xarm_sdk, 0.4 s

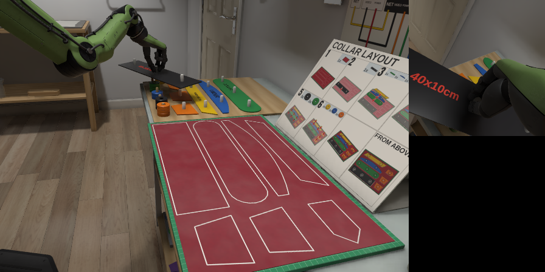R 623 -438 98, 5 -5 -100, 71 -70 7, 3, tips 15 37 125, 24 54 126, 6 56 126, -10 42 58. Base. Camera -497 -751 397, 89 9 -45, 12 -99 3
arm.set_servo_cartesian([623.0, -437.7, 98.2, 175.8, -0.1, 45.4])
arm.set_gripper_position(26)
arm.move_thumb(15.5, 37.0, 124.6)
arm.move_index(24.0, 53.9, 126.1)
arm.move_middle(6.3, 56.1, 125.6)
arm.move_ring(-10.2, 42.3, 57.6)
base.move(0.0, 0.0, 0.0)

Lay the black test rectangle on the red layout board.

arm.set_servo_cartesian([618.7, -439.9, 100.6, 175.7, -0.5, 45.5])
arm.set_gripper_position(0)
arm.move_thumb(16.3, 45.6, 121.9)
arm.move_index(22.8, 49.5, 124.8)
arm.move_middle(6.0, 51.6, 124.0)
arm.move_ring(-10.2, 41.9, 57.8)
base.move(-85.4, 8.2, -11.7)
